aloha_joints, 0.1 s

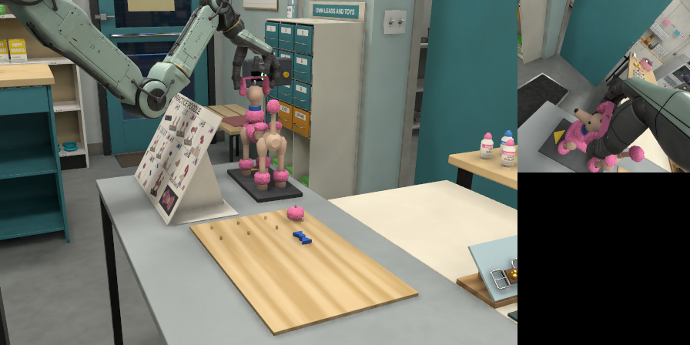R joints -31 40 98 -16 -103 18, 673 310 1081, 0 0 -100, 100 7 0, 87, tips 20 2 149, 31 109 150, 8 108 150, -14 51 67. Torso joints 653. Camera 206 -1209 1327, 29 90 -32, 95 -30 0
[-0.538, 0.705, 1.704, -0.282, -1.806, 0.317, 0.76, 0.020, 0.002, 0.149, 0.031, 0.109, 0.150, 0.008, 0.108, 0.150, -0.014, 0.051, 0.067, 0.653]

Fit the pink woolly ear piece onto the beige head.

[-0.537, 0.699, 1.701, -0.286, -1.799, 0.325, 0.63, 0.020, 0.014, 0.150, 0.030, 0.102, 0.150, 0.008, 0.101, 0.149, -0.014, 0.051, 0.067, 0.653]
